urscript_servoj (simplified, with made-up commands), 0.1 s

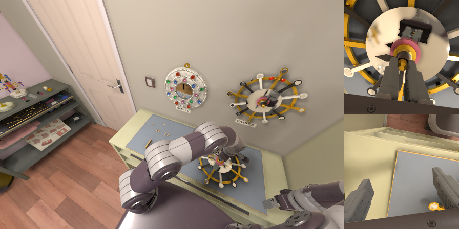R joints 41 18 29 115 1 17 -62, 290 -389 916, 1 0 -100, -34 94 0, 94. L joints -42 42 31 65 -12 39 117, 446 -122 895, 15 4 -99, -90 41 -12, 14. Torso joints 731. Base. Camera 12 33 1610, 65 29 -70, 41 -91 0
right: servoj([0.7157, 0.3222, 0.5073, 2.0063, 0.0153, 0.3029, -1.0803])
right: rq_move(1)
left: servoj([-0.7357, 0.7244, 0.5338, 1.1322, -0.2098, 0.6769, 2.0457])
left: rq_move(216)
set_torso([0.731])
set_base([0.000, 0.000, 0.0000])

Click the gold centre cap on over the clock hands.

right: servoj([0.7142, 0.3241, 0.5039, 2.0018, 0.0133, 0.3104, -1.0768])
left: servoj([-0.7341, 0.7587, 0.5383, 1.1160, -0.2097, 0.6616, 2.0449])
left: rq_move(255)
set_torso([0.730])
set_base([0.000, 0.000, -0.0004])
